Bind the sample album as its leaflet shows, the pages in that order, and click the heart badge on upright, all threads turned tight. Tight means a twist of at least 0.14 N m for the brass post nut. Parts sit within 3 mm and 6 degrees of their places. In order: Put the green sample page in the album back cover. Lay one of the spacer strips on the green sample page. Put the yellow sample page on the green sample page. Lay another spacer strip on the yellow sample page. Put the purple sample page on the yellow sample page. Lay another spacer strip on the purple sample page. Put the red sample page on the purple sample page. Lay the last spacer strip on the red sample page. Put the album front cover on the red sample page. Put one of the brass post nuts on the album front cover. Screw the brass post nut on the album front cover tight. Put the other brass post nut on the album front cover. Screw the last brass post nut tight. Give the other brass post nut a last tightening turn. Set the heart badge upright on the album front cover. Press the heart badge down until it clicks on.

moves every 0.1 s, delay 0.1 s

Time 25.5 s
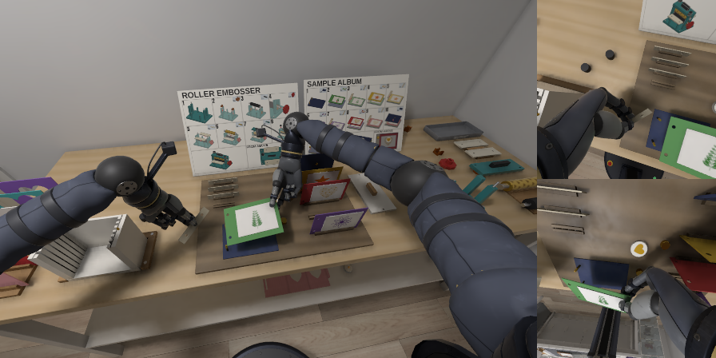C546 R502620340464520409521597513000t515539624i523553625m507554625r490543556l478542551e568579323 L450621328561578485561442446000t515458624i524446625m507446625r490457556l478459551e377581267 E490546

R493507498493501498500e485502502
R498503499
hold
hold
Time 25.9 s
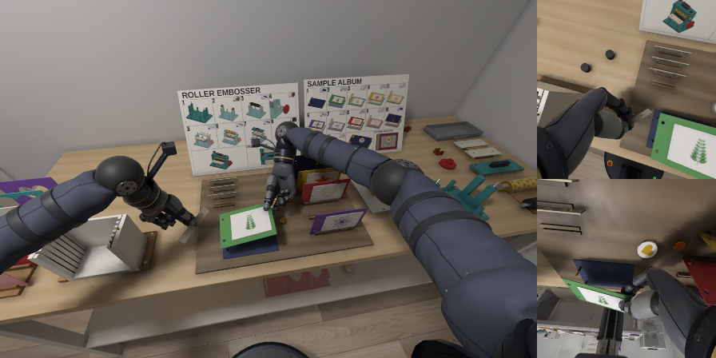C546 R499622340464513408524597504000t515539624i523553625m507554625r490543556l478542551e564579324 L450621329561578485561442446000t515458624i524446625m507446625r490457556l478459551e377581267 E490546

R501503500500501498500
R501507499500501497500
R501509498499501496500
R501509498499501497500
